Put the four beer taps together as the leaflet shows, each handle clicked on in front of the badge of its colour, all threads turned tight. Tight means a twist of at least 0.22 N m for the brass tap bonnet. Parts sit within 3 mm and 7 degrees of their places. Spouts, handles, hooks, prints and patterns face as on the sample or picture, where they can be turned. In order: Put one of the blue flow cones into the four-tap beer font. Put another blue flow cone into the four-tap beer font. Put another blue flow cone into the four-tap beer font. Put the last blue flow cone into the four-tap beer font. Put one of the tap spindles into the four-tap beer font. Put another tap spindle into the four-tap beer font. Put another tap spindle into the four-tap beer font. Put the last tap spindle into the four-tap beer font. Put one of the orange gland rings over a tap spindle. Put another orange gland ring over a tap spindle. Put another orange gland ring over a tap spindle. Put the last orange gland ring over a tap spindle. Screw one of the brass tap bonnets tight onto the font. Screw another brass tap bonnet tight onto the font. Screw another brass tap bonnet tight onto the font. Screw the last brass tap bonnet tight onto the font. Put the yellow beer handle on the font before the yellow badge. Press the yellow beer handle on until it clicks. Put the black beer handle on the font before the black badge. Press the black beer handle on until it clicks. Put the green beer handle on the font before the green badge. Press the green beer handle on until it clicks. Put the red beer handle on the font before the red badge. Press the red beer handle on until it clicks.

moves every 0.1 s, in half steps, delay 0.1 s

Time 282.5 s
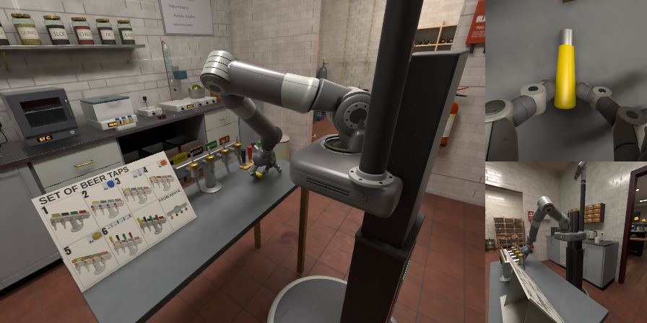C525 R515642515483590539585494552022t500475675i530609669m500521678r470611668e485512430

R511454491i500495503
R515456487492506496500r500497501
R517474487481514489500t500504499m500494498r500498501
R514486495477516489500t500505499i500497502m500492498r500496502
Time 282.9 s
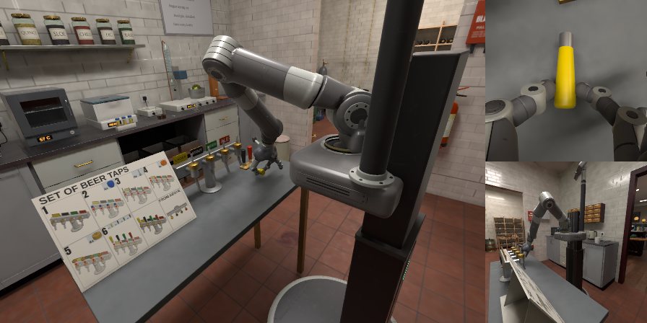C525 R517635512486592536587494549022t500475675i530604672m500521678r470606670e488503429

R508492500479516489500t500506498i500495503m500491497r500493504e551436551
R504494500479516489500t500507498i500494503m500489497e545452549
R500494502479516491500t500508497m500488496r500494503e528476536
R502496502477516491500t500509497i500497501m500487495r500495502
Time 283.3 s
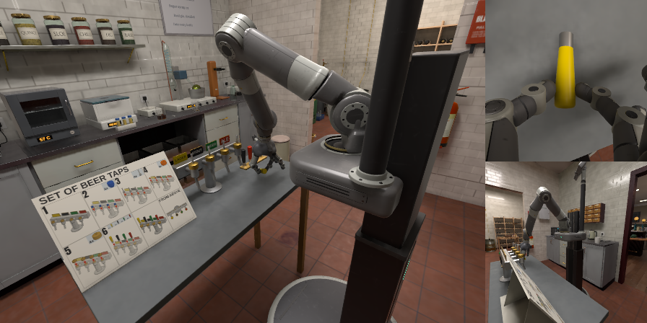C525 R519633512497598521592494539021t500475675i530598675m500520678r470600674e498489438

R504496500475518490500i500497501
R504494500473520490500t500509497r500497501
R504494500470520492500m500487496r500498501
R504492502468520492500
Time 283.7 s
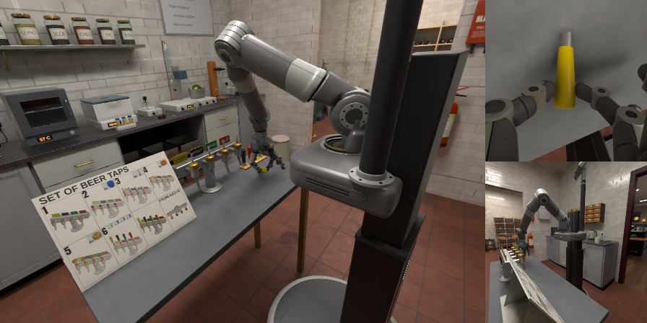C525 R520632511506600501596494527021t500476675i530595676m500520677r470596676e497493442

R504492504468520494500
R502492504468520496500
R502494504468520496500
R502494504468520498500
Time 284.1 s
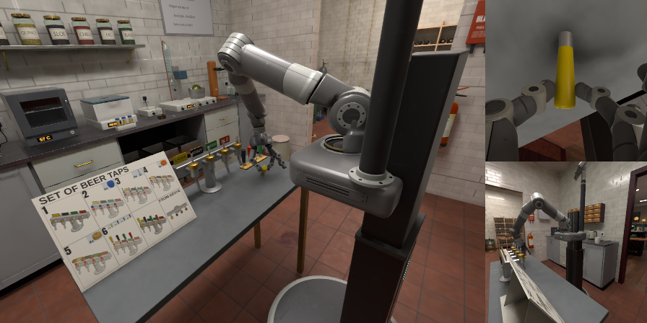C525 R521630511508597477599494512021t500476675i530595676m500520678r470595676e497500451

R500494504470520500500
R500492506470520502500
R500494506468520502500
R500494506468522502500
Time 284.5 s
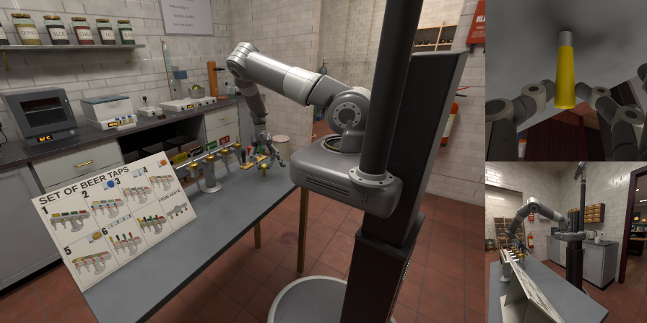C525 R521628512503589454600495498021t500476675i530595676m500520678r470595676e503506465

R500494506470522504500
R500494506470520506500
R500496506469520508500
R498496508469522508500
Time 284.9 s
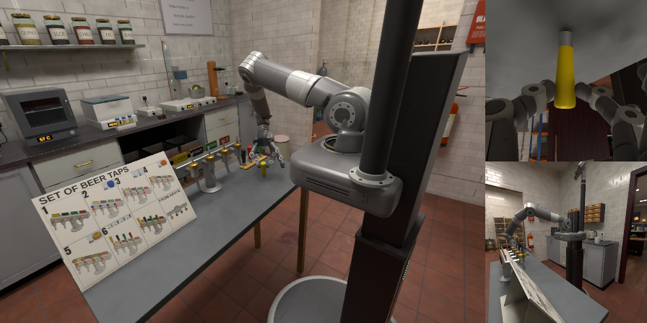C525 R520627513492575435598495483021t500476675i530595676m500520678r470595676e512513479

R498496506469522508500
R500498504471520510500
R498496506471520512500
R496496508473520512500
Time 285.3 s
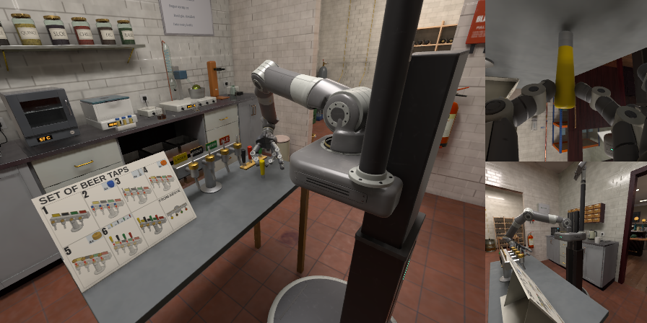C525 R519625514476558422595496469021t500476675i530595676m500520678r470595676e525521491

R489502513481516509500
R481512521t500508497m500489496
R481518517t500505499m500494498
R490518507t500504499i500501500m500495499r500501499
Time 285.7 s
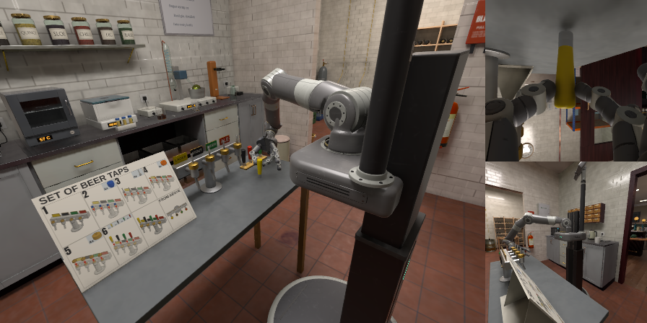C525 R516626517467547418592497461021t500476675i530595676m500520678r470595676e534530498

R498510502500500500500t500505499i500502499m500494498r500502499
Rt500504499i500504498m500495498r500504498
Ri500505498m500494498r500505498
Ri500505498r500505498
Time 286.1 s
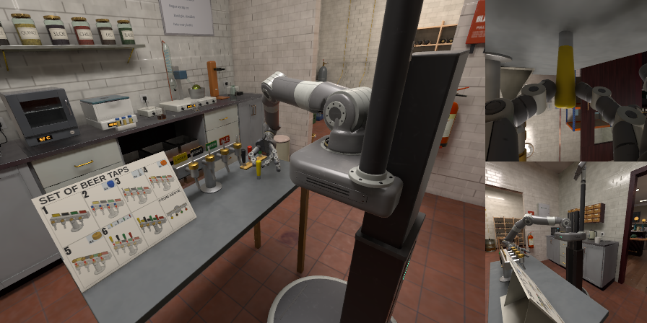C525 R515628518467547418592497461022t500476676i530597675m500521678r470597675e534533499

Rr500504498
R500500496502500500500
R498500494508500496500
R496500492510500495500
R496500494508500496500
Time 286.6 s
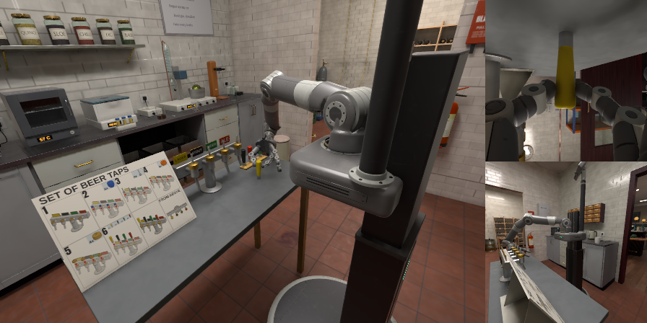C525 R515628517467550420592497460022t500476676i530602673m500521678r470602673e532531497

R498500496506500498500
hold
Rt500505499
Rt500506498i500498501m500492497r500498501
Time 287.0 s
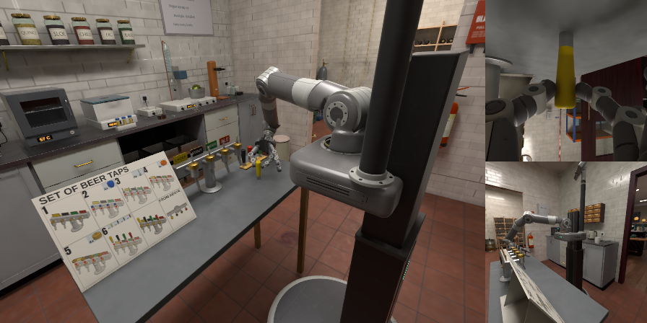C525 R515628516468554422592497460022t500476676i530602673m500521678r470602673e529528495

Ri500497501m500491497r500496502
Rt500503499i500499501m500496499r500498501
Rt500499500i500501499m500501500r500501499
Rt500498500i500502499m500502500
Rt500497500m500503500r500502499
